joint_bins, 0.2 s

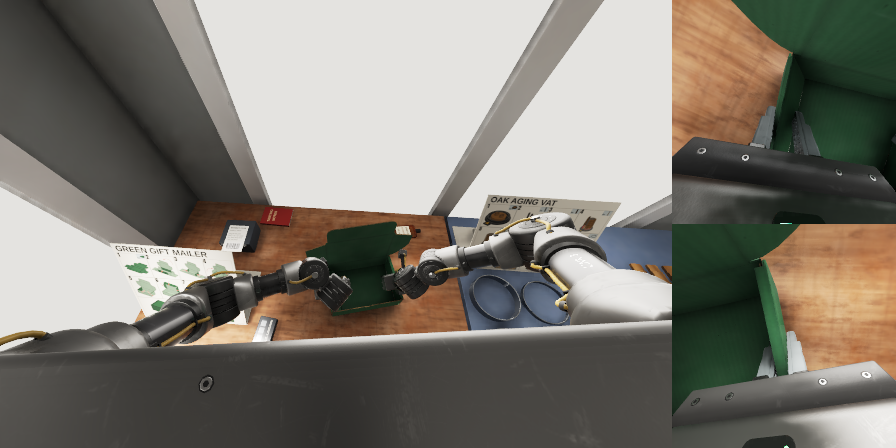R joints 52 33 -119 97 -20 -52 -57, 398 -223 22, 36 2 -93, 14 -99 3, 10. L joints 30 5 -79 85 -56 -80 -39, 370 3 56, 37 5 -93, 13 -99 0, 25. Torso joints 946. Base. Camera 119 -4 848, 54 -3 -84, -5 -100 0

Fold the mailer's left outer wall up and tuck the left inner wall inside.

128 128 128 127 128 129 128 20 132 131 118 127 137 134 129 23 128 128 128 128
